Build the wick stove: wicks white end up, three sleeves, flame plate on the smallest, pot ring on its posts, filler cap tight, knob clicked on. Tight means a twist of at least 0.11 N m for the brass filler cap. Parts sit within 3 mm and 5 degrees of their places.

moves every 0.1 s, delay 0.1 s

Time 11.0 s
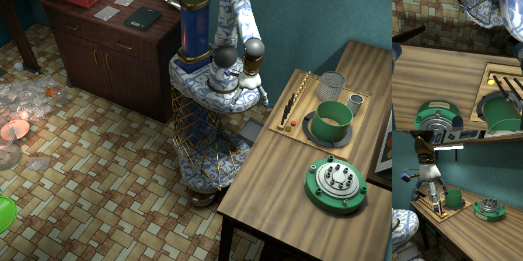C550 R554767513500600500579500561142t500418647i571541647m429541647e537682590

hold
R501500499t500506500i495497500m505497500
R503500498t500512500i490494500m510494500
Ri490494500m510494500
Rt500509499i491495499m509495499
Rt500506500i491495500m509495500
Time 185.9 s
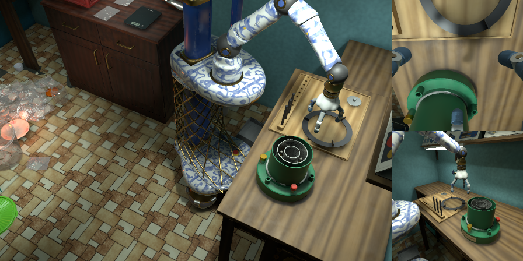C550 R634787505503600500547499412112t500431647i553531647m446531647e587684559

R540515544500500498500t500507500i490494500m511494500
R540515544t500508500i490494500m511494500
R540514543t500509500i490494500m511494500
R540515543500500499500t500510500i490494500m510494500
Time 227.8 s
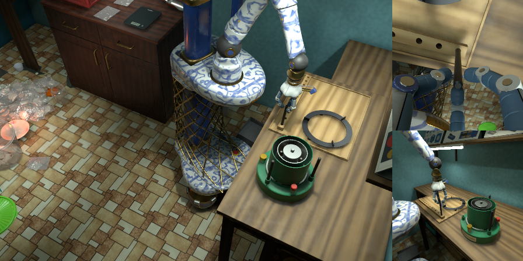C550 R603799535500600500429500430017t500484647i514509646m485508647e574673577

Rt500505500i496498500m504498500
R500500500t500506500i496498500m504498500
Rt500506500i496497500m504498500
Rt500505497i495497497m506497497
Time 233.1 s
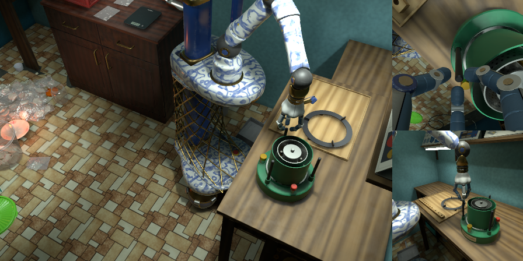C550 R595780491499600499485499401021t500481647i516510646m484509647e575677559

R552512510495497500500t500484500i514508500m486508500
R555527511494496500500
R554535511493496500500t500494500m494504500
R552537512493496499500i503502500e536525510
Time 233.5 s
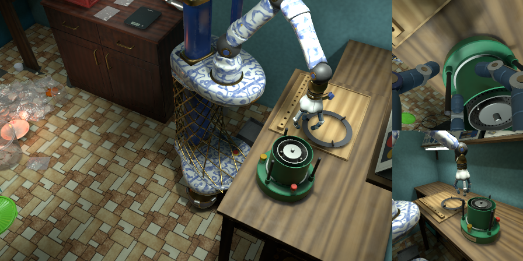C550 R616783494499600492489492401054t500464647i530517646m470517647e584681562

R552537511492496499500e537528511
R552538510492496499500
R551540510493496499500
R546540509493496500500
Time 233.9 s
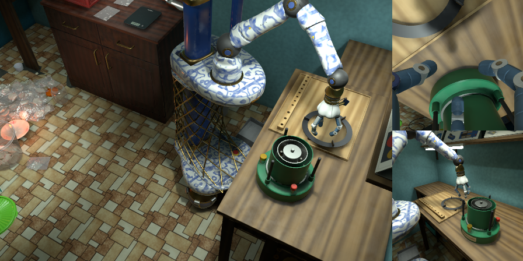C550 R638799499499598482495481402059t500462647i533519646m467519647e599693566

R540538509493497500500
R529533506495498499500
R515527503
R505518500
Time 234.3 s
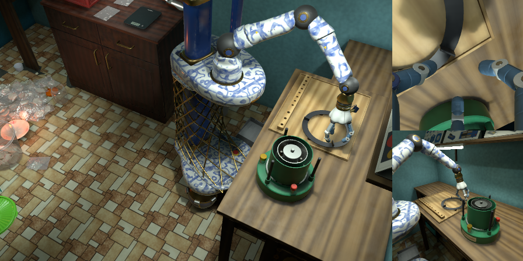C550 R655815502499596473499473404060t500462647i533519646m467519647e611708569

R501508500
hold
hold
hold
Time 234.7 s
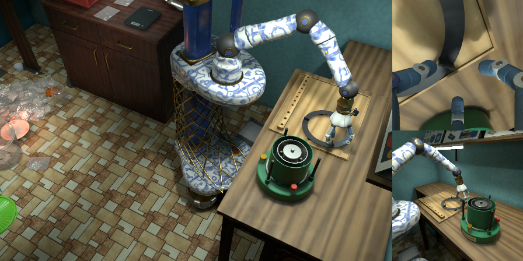C550 R656819502500596473499473404060t500462647i533519646m467519647e613711569

R500509500
R500518501500501500500
R499521501
R499519500500501500500t500503500i498499500m502499500
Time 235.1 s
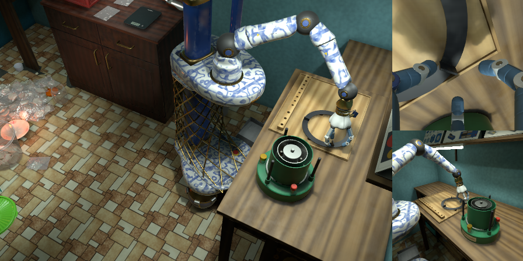C550 R656823502500596473499473404060t500462647i533519646m467519647e614714568

R499513500t500505500i496498500m504497500
R500507500t500505500
Rt500505500i496498500m504497500
Rt500505500i496498500m504498500
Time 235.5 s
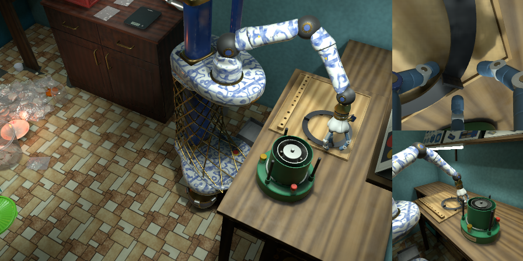C550 R656829502499596473498473404052t500466647i530518646m470517647e615717567

Rt500505500i496498500m504498500
R500500500t500505500i496498500m504498500
Rt500505500i496498500m504498500
Rt500500499i497498500m504498500
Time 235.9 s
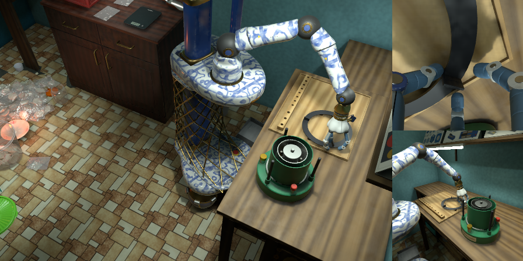C550 R656829502499596473498473404042t500472647i526515646m474515647e615717567

Ri497498500m504498500
Rt500498500i497498500m504498500
Ri497498500m504498500
Ri496498500m504498500
